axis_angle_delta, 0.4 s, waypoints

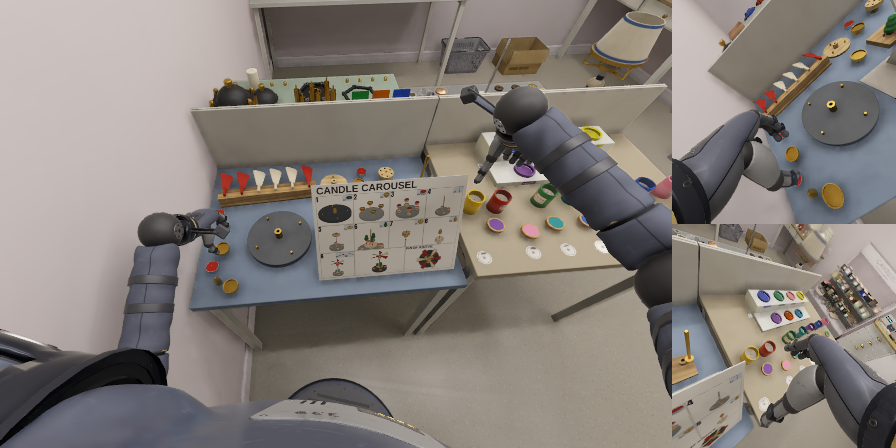R 664 -253 1108, 0 0 -100, 75 -66 0, 96, tips 15 -12 123, 21 106 124, 4 106 125, -13 107 122, -28 104 102. L 448 391 934, 0 -1 -100, -99 -17 1, 53, tips 15 -13 124, 23 -81 125, 6 -82 125, -10 -40 66, -21 -39 59. Base. Head 11 55. Camera 121 14 1576, 56 11 -82, 19 -98 0

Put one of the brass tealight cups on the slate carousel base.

right position: 0.0 0.0 0.0
left position: 4.3 7.0 -12.4; rotation: 0.04 -0.04 1.00 7.8; gripper: 5.6; thumb: 0.0 0.2 0.0; index: 0.0 -0.1 0.0; middle: 0.0 -0.1 0.0; ring: 0.0 0.0 0.0; little: 0.1 0.0 0.1
base: 0.0 0.0 0.0
